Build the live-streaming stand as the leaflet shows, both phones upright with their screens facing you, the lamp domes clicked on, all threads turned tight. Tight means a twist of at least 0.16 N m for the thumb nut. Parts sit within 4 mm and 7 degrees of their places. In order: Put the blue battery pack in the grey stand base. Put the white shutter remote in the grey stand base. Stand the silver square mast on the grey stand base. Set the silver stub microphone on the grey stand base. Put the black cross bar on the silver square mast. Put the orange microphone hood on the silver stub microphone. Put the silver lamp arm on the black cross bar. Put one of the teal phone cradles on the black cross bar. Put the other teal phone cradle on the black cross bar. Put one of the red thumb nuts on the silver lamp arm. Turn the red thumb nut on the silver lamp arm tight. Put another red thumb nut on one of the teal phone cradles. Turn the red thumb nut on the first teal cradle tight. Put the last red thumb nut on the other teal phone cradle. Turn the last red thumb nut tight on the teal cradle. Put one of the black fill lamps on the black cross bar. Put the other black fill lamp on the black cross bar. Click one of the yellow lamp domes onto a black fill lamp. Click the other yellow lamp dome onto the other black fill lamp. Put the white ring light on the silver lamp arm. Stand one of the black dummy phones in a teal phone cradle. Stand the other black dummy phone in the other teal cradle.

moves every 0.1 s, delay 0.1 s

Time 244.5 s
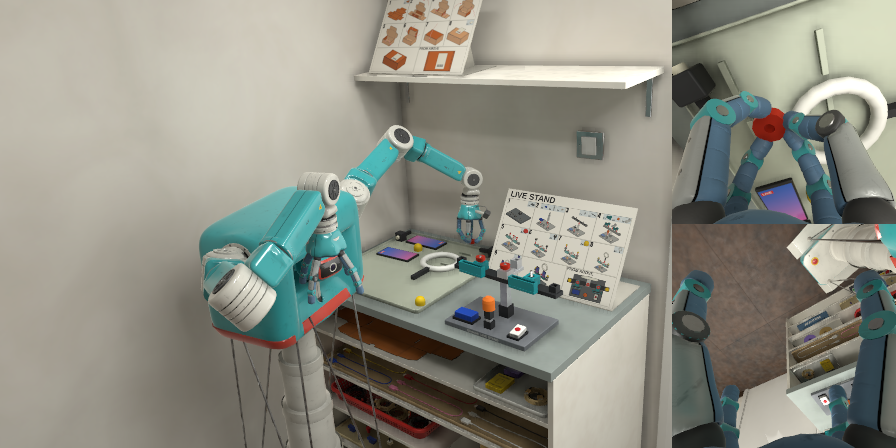C519 R480646571499600500554500584126t500427623i572500623m500572623r428500623e443622518 L592711772492599489467487407017t500507622i523500623m500477623r493500622e535621772

L500473440494520502500i480498490m501520490r515498490
L504475441495519501500i480498490m501520490r515498491
L506475441496519501500i479498490m501520490r514498491
L507476439497520500500i479498490m501520490r514498491
L508477439497520499500i479498490m501520490r514498491
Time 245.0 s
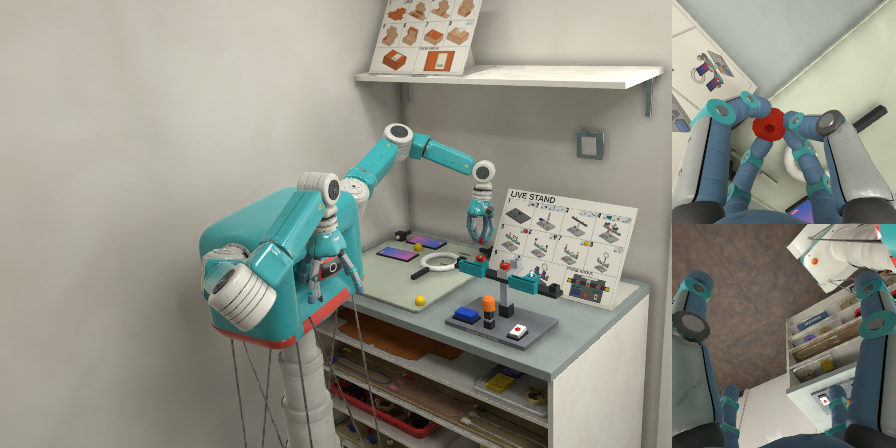C519 R480646571500600500554500584126t500427623i572500623m500572623r428500623e443622518 L594697739485598485435479427017t500507622i523500623m500477623r493500622e536620770

L510478439498519498500i479498490m501520490r514498491
L511479439498519497500i479498490m501520490r514498491e527504477
L511480438498519496500i479498490m502520490r514498491
L512480438499519496500i479498490m502520490r514498491
L511482439500518495500i479498490m502520490r514498491
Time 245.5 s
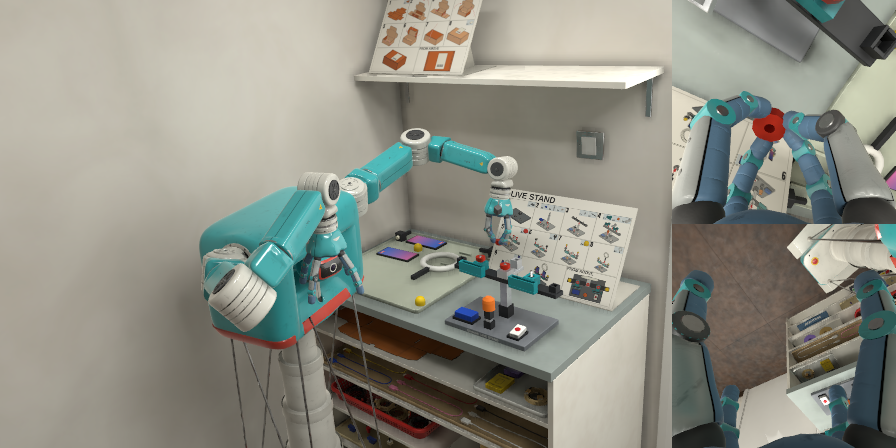C519 R480646571500600500554500584126t500427623i572500623m500572623r428500623e443622518 L600686706485598488412482457017t500507622i523500623m500477623r493500622e550622760

L511484439500518494500i479498490m502520490r514498491
L511486438501519493500i479497490m502520490r514498491
L510489439501519493500i479497490m502520490r514497491
L508493443501517492500i479497490m502521490r514497491e518499454
R499499501 L505498449501515492500i479497490m502521490r514497491
